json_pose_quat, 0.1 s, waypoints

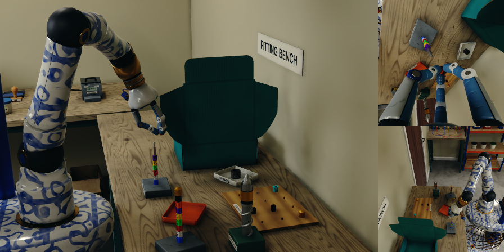R 387 202 1052, 39 0 -92, 92 -1 39, 8, tips 0 -8 147, 12 6 147, -13 7 148. Base. Camera 179 -1391 1554, 18 94 -30, 98 -19 -3
{"arm": {"position": [0.387, 0.202, 1.052], "rotation": [0.138, 0.695, 0.691, 0.142], "gripper": 0.008, "thumb": [0.000, -0.008, 0.147], "index": [0.012, 0.006, 0.147], "middle": [-0.013, 0.007, 0.148]}, "base": [0.000, 0.000, 0.000]}

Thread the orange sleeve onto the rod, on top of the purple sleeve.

{"arm": {"position": [0.364, 0.211, 1.042], "rotation": [0.134, 0.697, 0.691, 0.139], "gripper": 0.000, "index": [0.009, 0.005, 0.147], "middle": [-0.009, 0.006, 0.146]}, "base": [0.001, -0.001, 0.000]}
